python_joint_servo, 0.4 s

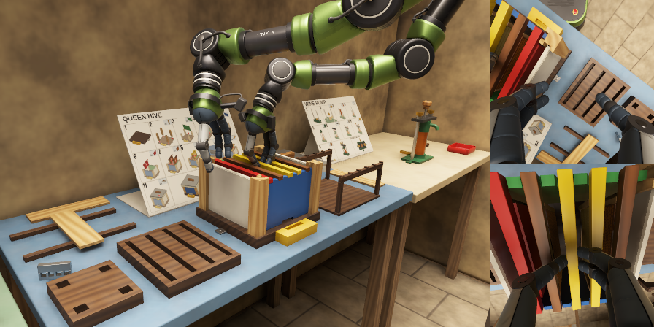R joints -18 23 65 25 -61 132, 608 -17 165, -3 -7 -100, -53 -85 7, 11, tips 0 -14 145, 12 14 146, -12 14 147. L joints -9 47 33 -35 -92 -84, 672 173 222, -16 -6 -99, 4 100 -7, 70, tips 0 44 145, 12 -43 147, -12 -43 147. Torso joints 815. Base. Camera 426 930 455, 22 -93 -29, -97 -24 3
right.servo_j([-0.311, 0.396, 1.135, 0.442, -1.067, 2.309])
right.gripper.move(0.011)
right.move_thumb(0.000, -0.014, 0.145)
right.move_index(0.012, 0.014, 0.146)
right.move_middle(-0.012, 0.014, 0.147)
left.servo_j([-0.166, 0.816, 0.576, -0.605, -1.611, -1.466])
left.gripper.move(0.070)
left.move_thumb(0.000, 0.044, 0.145)
left.move_index(0.012, -0.043, 0.147)
left.move_middle(-0.012, -0.043, 0.147)
torso.move(0.815)
base.move(0.000, 0.000, 0.000)

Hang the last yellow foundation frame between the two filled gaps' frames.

right.servo_j([-0.312, 0.398, 1.130, 0.441, -1.066, 2.310])
right.gripper.move(0.017)
right.move_thumb(0.000, -0.017, 0.145)
right.move_index(0.012, 0.017, 0.147)
right.move_middle(-0.012, 0.017, 0.147)
left.servo_j([-0.165, 0.817, 0.573, -0.605, -1.609, -1.465])
left.move_thumb(0.000, 0.044, 0.146)
